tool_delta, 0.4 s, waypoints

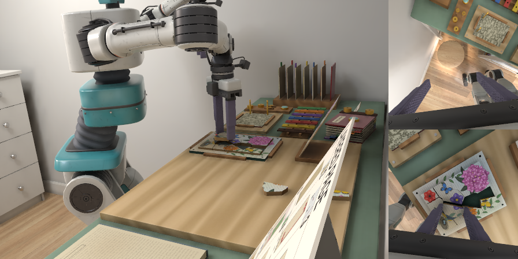R 69 340 1045, 0 100 0, 42 0 -91, 57. L 19 149 1541, 0 100 0, 9 0 -100, 128. Base. Camera 1203, -2 30 96, 100 7 0

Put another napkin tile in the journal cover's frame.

R502498509500500500490 L500501500 B500500500
